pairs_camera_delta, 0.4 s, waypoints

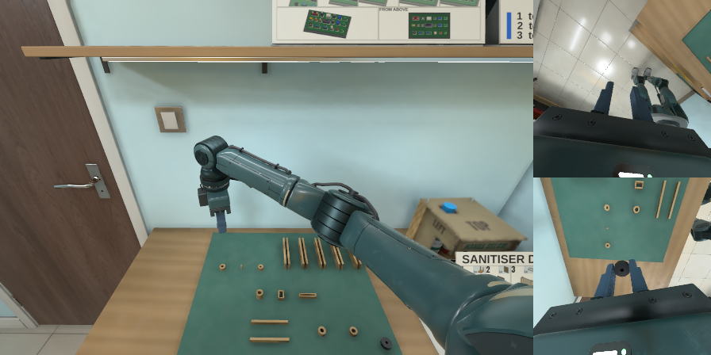R -120 124 615, 0 87 50, 28 48 -83, 25. L -433 201 141, 0 87 50, 91 -20 35, 31. Base. Head -24 30. Camera 674, 0 -87 -50

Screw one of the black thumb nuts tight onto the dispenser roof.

R: position x=+0 y=+0 z=-1 rotation rx=+0.1 ry=+0.0 rz=+0.1 grip=-25 | L: position x=+1 y=+0 z=-1 | base forward=-27 left=-50 turn_left=+1.2 | head pan=+0.1 tilt=+0.2
